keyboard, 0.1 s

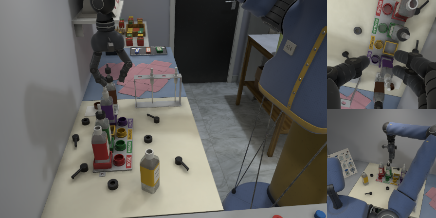R -187 409 821, 1 100 -1, -96 0 -27, 42, tips 0 -33 176, 15 32 178, -15 32 178. Base. Camera 710, 0 55 83, 100 0 0

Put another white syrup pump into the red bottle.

> d18 r3 w21 q5
